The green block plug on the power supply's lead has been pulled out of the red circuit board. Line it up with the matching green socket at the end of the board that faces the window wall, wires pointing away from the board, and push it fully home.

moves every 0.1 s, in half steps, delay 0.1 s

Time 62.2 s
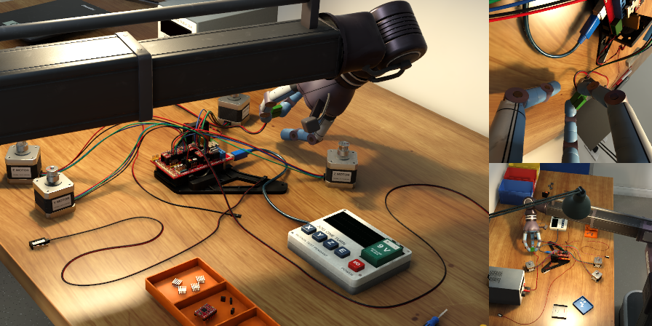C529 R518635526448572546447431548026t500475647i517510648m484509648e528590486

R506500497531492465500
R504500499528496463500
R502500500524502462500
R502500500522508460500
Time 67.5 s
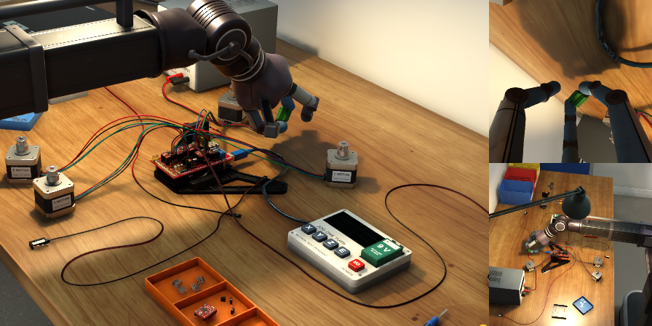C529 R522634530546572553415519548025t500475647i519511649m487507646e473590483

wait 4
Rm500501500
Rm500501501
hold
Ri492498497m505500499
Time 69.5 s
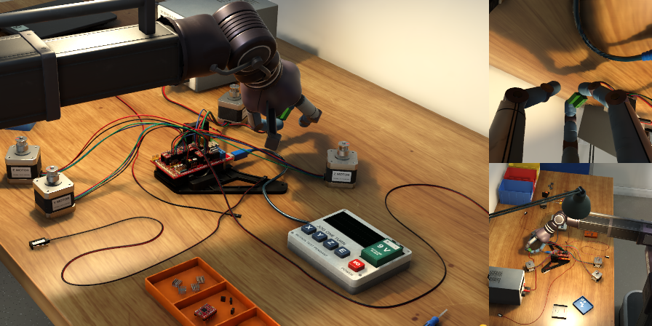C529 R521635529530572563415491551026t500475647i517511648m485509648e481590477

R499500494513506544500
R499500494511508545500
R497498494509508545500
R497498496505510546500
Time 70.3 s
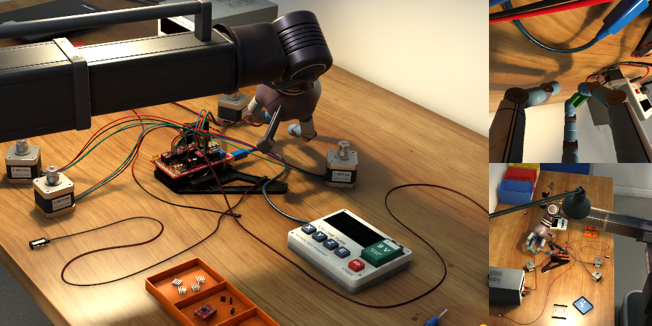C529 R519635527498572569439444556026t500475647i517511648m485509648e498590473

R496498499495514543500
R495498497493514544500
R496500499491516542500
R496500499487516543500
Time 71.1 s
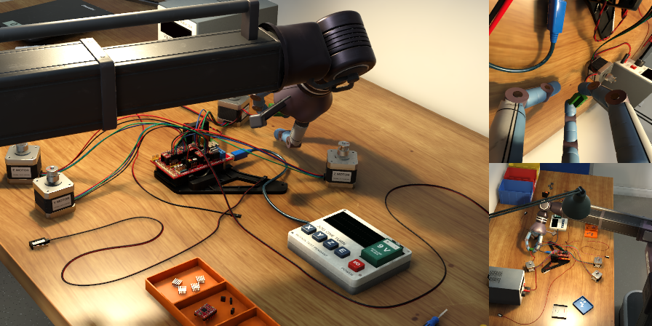C529 R517635526472572564487431572026t500475647i517511648m485509648e512590476

R496500499482520537500
R496500499479520536500
R496500499479520536500
R496500499477522534500
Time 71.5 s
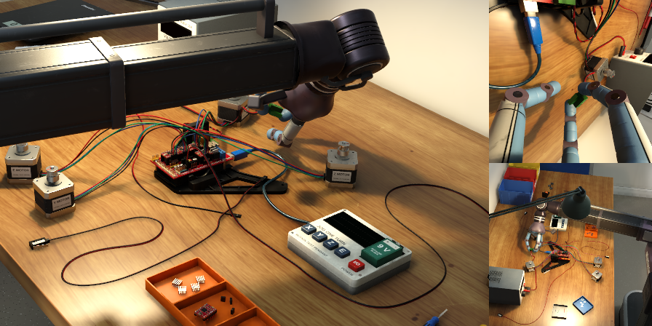C529 R516634526464572560508439579026t500475647i517511648m485509648e515590478

R496500501477522534500
R496500501475524532500
R496498501475524532500
R496500501475524530500
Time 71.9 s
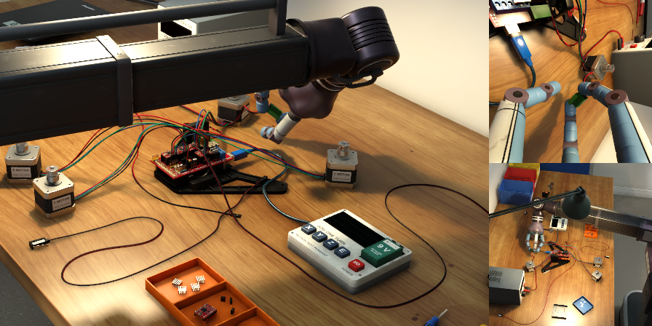C529 R515635526457572555530454584026t500475647i517511648m485509648e519590481

R496498501475524530500
R496500501474524528500
R496500501472524529500
R496500501472524527500
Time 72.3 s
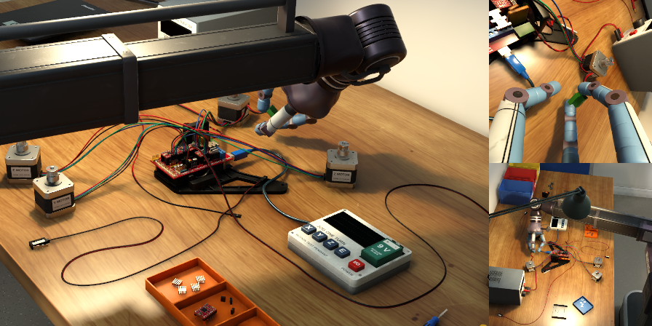C529 R514635526452572550549475583026t500475647i517511648m485509648e521590483

R496500503472524527500
R496500503472526527500
R496500503470526525500
R496500501470526525500
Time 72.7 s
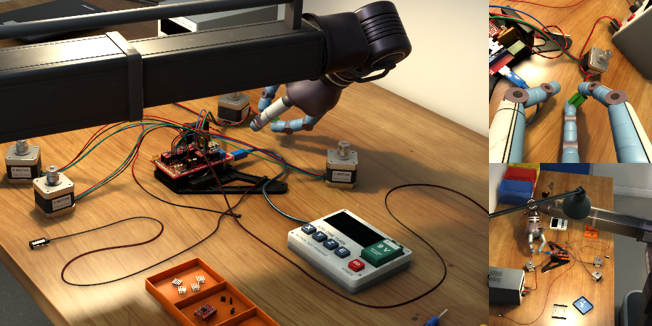C529 R513635526447572545563498577026t500475647i517511648m485509648e523590486

R496500501469526523500
R496500503469526523500
R498500502469528523500
R498500502469528521500
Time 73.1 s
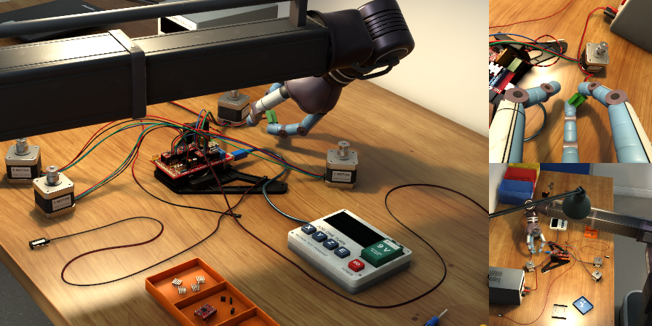C529 R512635526444572541574521564026t500475647i517511648m485509648e525590489

R498500502469528521500
R497500505469528519500
R497500505469528519500
R499500504469528519500
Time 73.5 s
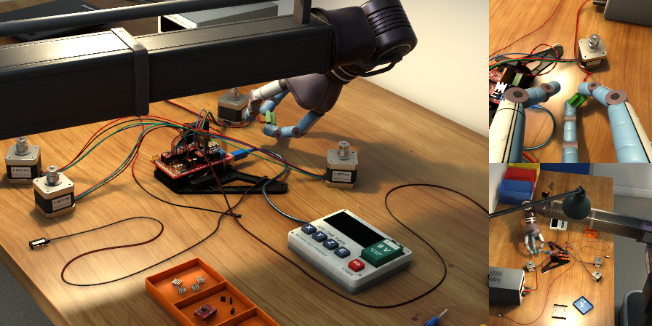C529 R512635526441572536579544543026t500475647i517511648m485509648e526590493

R499498504469528519500
R499500504468528517500
R499500504468530517500
R498500502468530515500
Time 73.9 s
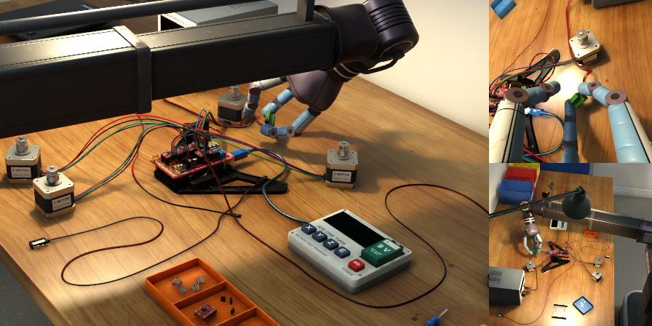C529 R512635527439572533579557522026t500475647i517511648m485509648e527590494

R498500502468530515500
R499500504468530515500
R499500504468530515500
R499498504470532515500
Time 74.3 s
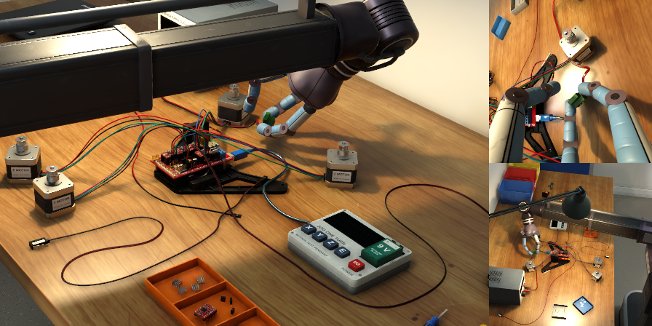C529 R511635528438572530575566496026t500475647i517511648m485509648e528590497

R499498504472530515500
R500498502479522509500
R500500502m503499498
Rm504498497
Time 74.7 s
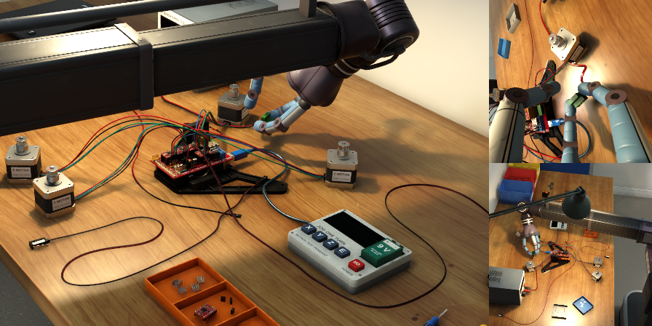C529 R511635528437572529566569472026t500475647i517511648m485509648e528590498

Rm505498497
Rm509498496
Rm511500496
Rm512501496
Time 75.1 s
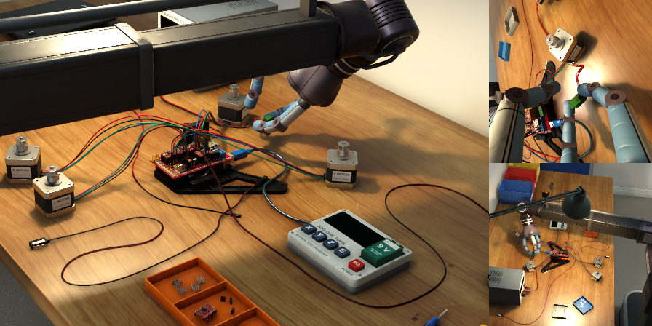C529 R511635528437572529566569470025t500475647i516511647m483507647e528590498

hold
hold
hold
R500498502
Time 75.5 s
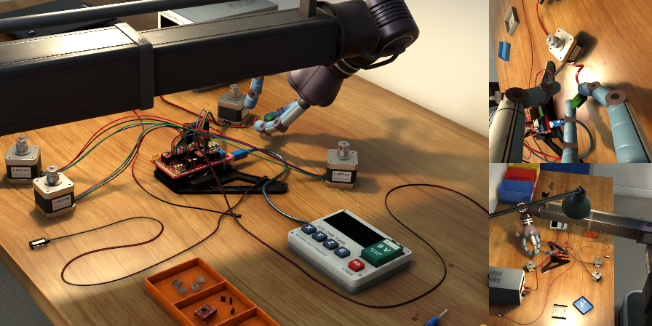C529 R511635528437572529566569470026t500475647i517511648m484509647e528590498

R503498508500498500500
R504498512
R506498511
R503498508500500500500
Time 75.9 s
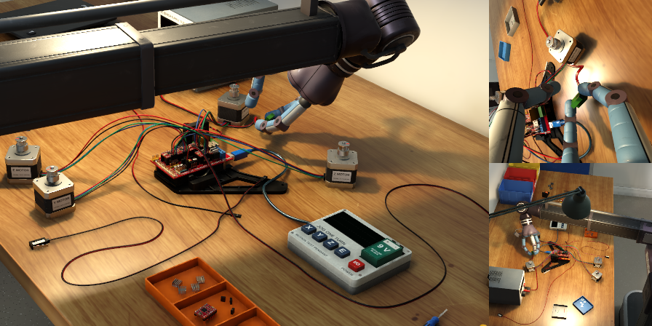C529 R512635529437572528566569471026t500475647i517511648m484509647e529590499

hold
hold
hold
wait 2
R500502500
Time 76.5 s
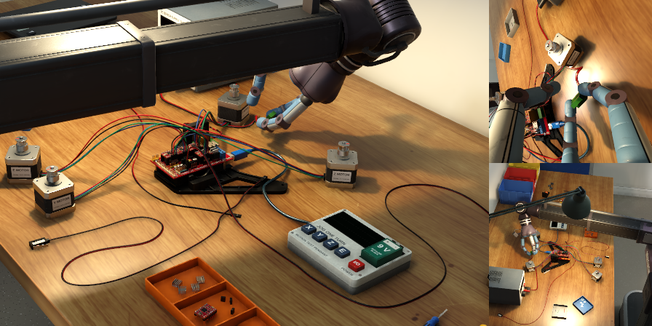C529 R512634530437572528566569471026t500475647i517511648m484509647e529590500

R500504500
R500508500e502508500
R500508500e500510500
R500512498e500512500
R500510500e500512500
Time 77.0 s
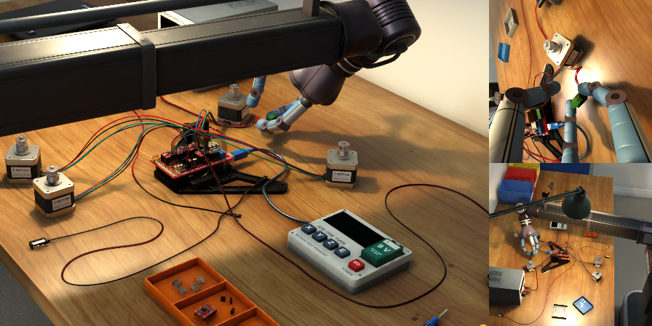C529 R512635530437572528566569471026t500475647i517511648m484509647e530591500

R500512500e500512500
R500512500e500512500
R500512500e500512500
R498510500e500512500
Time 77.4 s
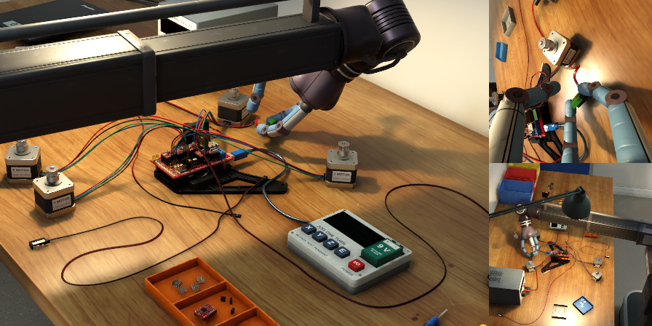C529 R512637530437572528566569471026t500475647i517511648m484509647e530593500

R500508500e500510500
R500508500e500510500
R500508500e500508500
Re500506500
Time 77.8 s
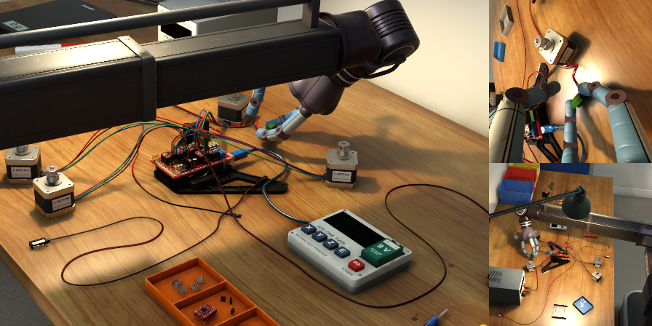C529 R512639530437572528566569471026t500475647i517511648m484509647e530595500

hold
hold
hold
Ri505503499m496502499
Ri504502499
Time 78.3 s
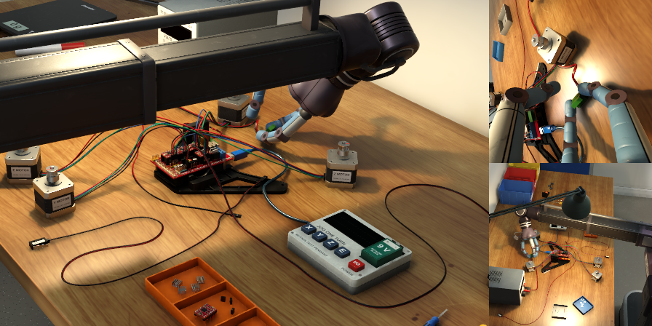C529 R512640530437572528566569471026t500475647i517511648m485509647e530596500

Ri504502499
Ri504502500m495503500
Ri503501500m495503501
Rm497502501
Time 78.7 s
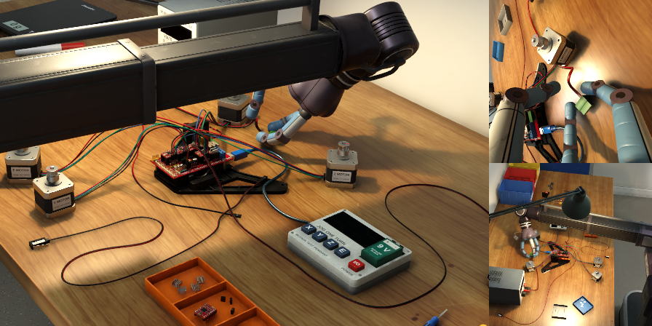C529 R512640530437572528566569471032t500475647i521513647m480511646e530596500

hold
Ri500499500
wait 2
R501500496500498500500
R505500493500496500500
R507500493500494500500
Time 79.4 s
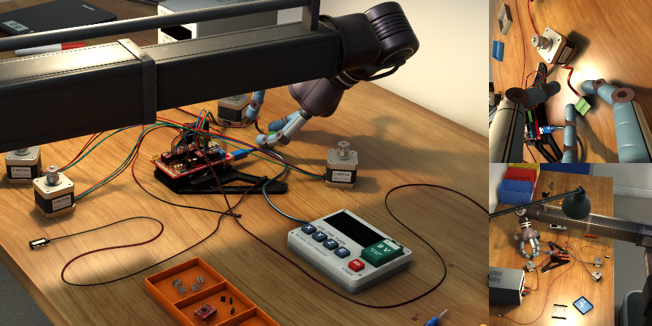C529 R512640530437572528566569471035t500475647i523513647m477513647e530596500

R507502493502494500500
hold
hold
hold
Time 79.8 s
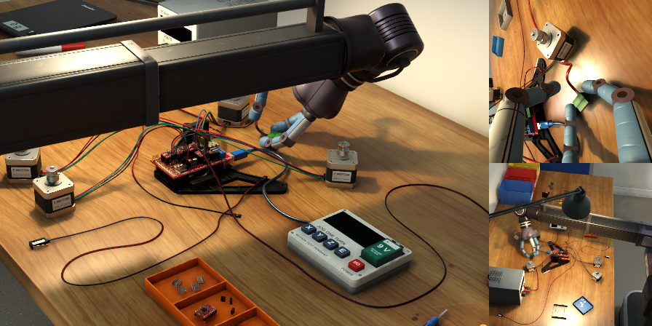C529 R513640529436572527567569474035t500475647i523513647m477513647e531596500

hold
hold
hold
R502500498
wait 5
R500502500
hold
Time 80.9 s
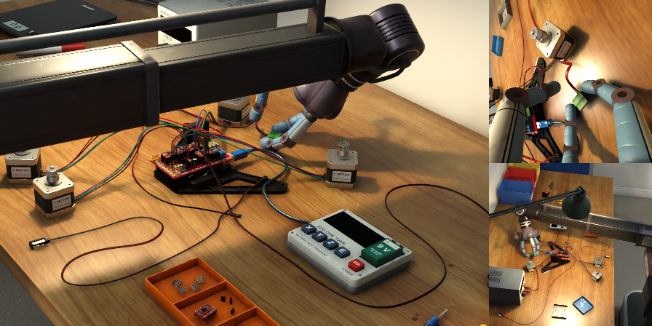C529 R514640529436572527567569474035t500475647i523513647m477513647e531596500

hold
hold
Ri497498500m503498500
hold
hold
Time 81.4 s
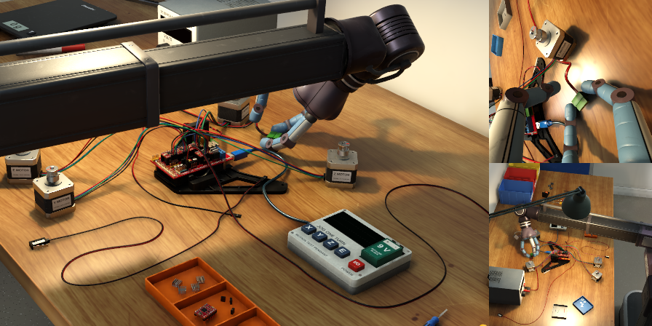C529 R514641529436572527567569474034t500475647i522512647m478512647e531596500

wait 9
R498500502
hold
hold
hold
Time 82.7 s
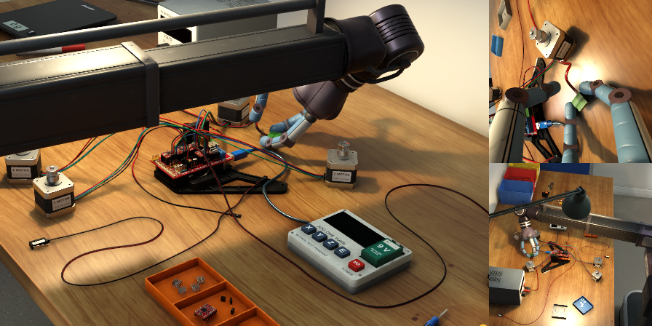C529 R513641529436572527567569474031t500475647i520511647m480511647e531596500

hold
hold
R500504498
hold
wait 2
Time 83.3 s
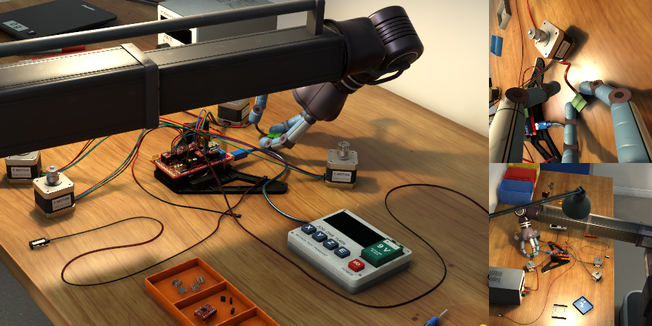C529 R513641529436572527567569474031t500475647i520511647m480511647e531597500

R500500500
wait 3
R500502500
Rm500501500
hold
Ri499501500m500503500
Ri499503500m500504500
Rm499505500
Ri499504500m499505501
Ri500504500m499506501
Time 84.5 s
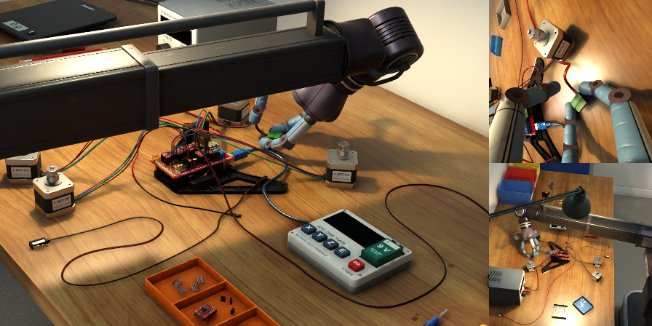C529 R513641529436572527567570474030t500475647i519511646m480511646e531597500

Ri500505501
R504502499
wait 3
Ri497497501m503498501
Ri498497501
Ri498496500
Ri497498500m502499500
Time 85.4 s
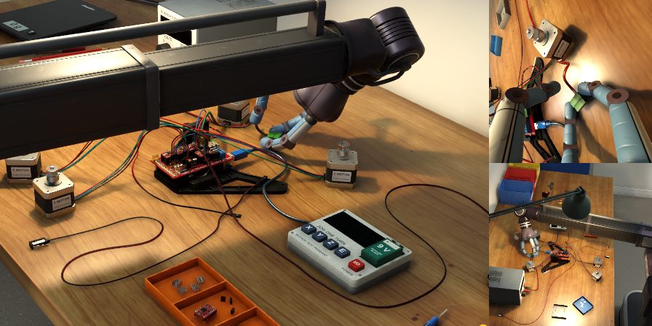C529 R514642529436572527567569474027t500475647i518509647m482510647e532597500

R500500500
Ri496501500m502499500
Ri494502500
Ri493502499m502499500
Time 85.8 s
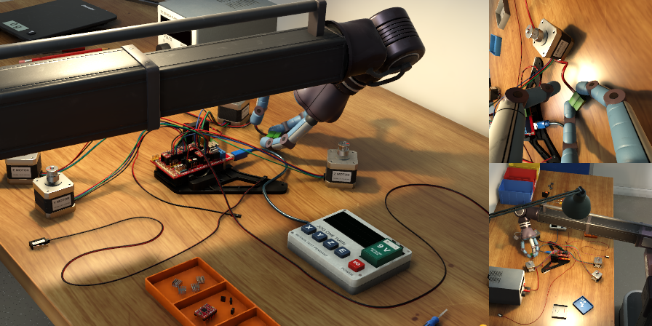C529 R514642529436572527567569474026t500475647i516508648m482508647e532597500

Ri491502498
Ri491501497m503498500
hold
Ri494501497
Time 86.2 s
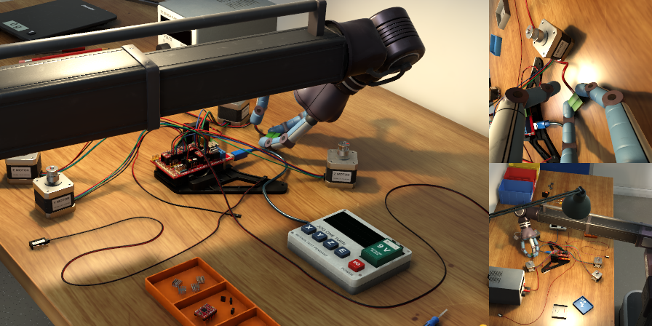C529 R514642529436572527567569474025t500475647i514509648m480508648e532597500

hold
hold
R500496500
R500492500e500490500
